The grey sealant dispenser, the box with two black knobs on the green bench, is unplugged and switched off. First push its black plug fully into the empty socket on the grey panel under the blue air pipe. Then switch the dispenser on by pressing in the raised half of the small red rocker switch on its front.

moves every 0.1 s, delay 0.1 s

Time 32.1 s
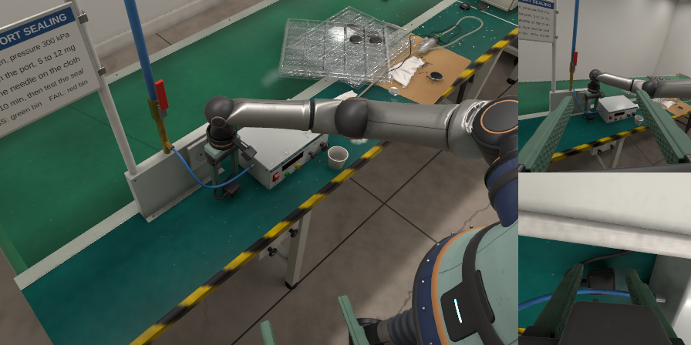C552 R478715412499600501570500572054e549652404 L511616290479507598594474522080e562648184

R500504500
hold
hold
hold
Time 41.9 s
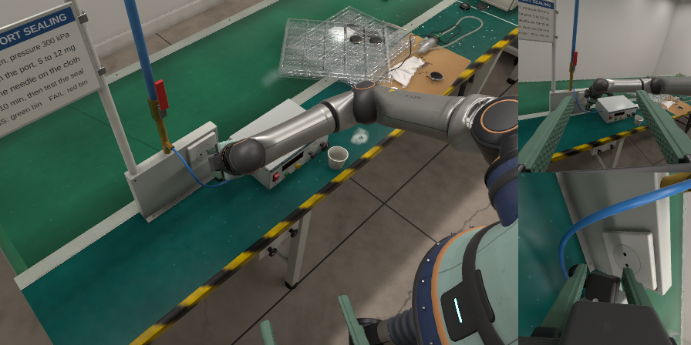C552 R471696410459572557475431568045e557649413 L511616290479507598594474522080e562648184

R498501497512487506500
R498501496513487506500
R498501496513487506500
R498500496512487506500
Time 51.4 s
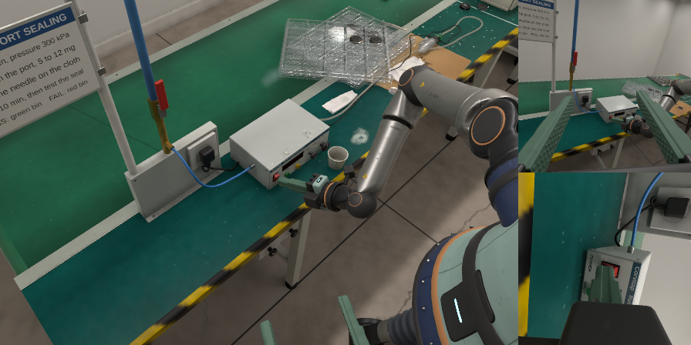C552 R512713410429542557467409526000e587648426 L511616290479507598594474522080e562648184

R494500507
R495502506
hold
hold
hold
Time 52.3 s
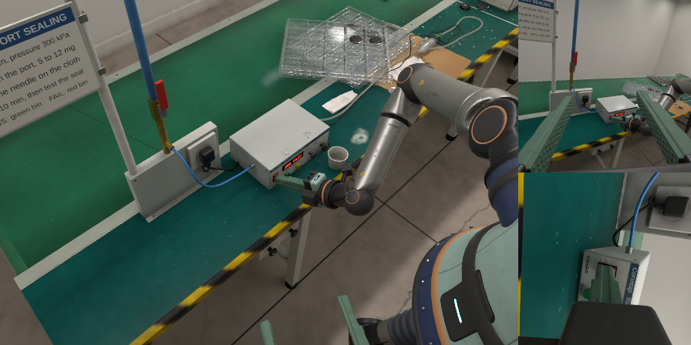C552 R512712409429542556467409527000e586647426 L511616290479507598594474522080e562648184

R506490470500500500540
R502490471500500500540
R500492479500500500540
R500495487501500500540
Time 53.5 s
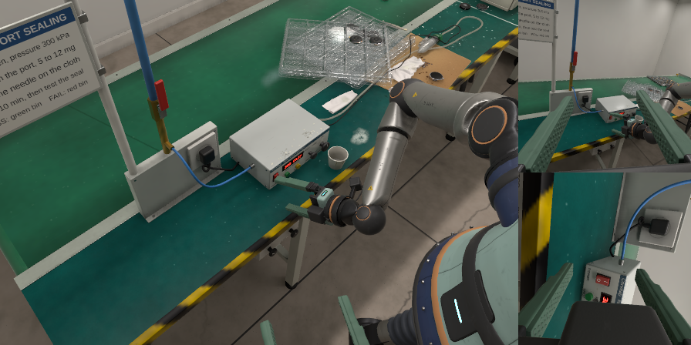C552 R514707396429543556467410527080e583654422 L511616290479507598594474522080e562648184

hold
hold
hold
hold
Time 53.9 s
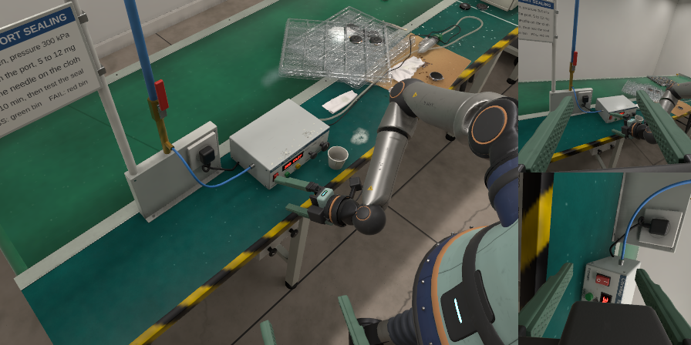C552 R514707396429543556467410527080e583654422 L511616290479507598594474522080e562648184

hold
hold
hold
hold
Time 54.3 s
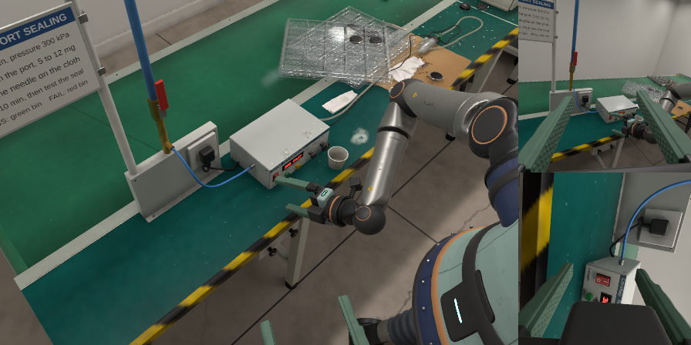C552 R514707396429543556467410527080e583654422 L511616290479507598594474522080e562648184

done
